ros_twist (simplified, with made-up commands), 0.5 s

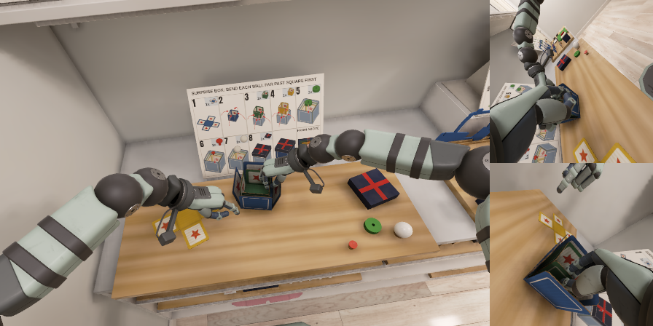R 552 43 93, 3 15 -99, 25 96 16, 0, tips 13 33 104, 20 43 106, 5 44 105, -8 36 47. L 440 199 163, 0 0 -100, -26 97 0, 0, tips 28 -66 79, 24 -92 102, 5 -34 54, -9 -31 49. Base. Camera 165 133 715, 61 -4 -79, -12 -99 -5

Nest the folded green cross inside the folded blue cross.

right_twist: {linear: {x: 0.000, y: 0.000, z: 0.085}, angular: {x: 0.00, y: 0.00, z: 0.00}}
right_gripper: {position: 0.014}
right_thumb: {thumb_x: 0.000, thumb_y: -0.017, thumb_z: 0.001}
right_index: {index_x: 0.001, index_y: 0.022, index_z: 0.001}
right_middle: {middle_x: 0.000, middle_y: 0.018, middle_z: 0.001}
right_ring: {ring_x: 0.000, ring_y: -0.003, ring_z: 0.007}
left_twist: {linear: {x: 0.001, y: 0.000, z: 0.000}, angular: {x: 0.00, y: 0.00, z: 0.00}}
left_gripper: {position: 0.000}
left_thumb: {thumb_x: 0.000, thumb_y: 0.000, thumb_z: 0.000}
left_index: {index_x: 0.000, index_y: 0.000, index_z: 0.000}
left_middle: {middle_x: 0.000, middle_y: 0.000, middle_z: 0.000}
left_ring: {ring_x: 0.000, ring_y: 0.000, ring_z: 0.000}
cmd_vel: {linear: {x: 0.000, y: 0.000}, angular: {z: 0.000}}
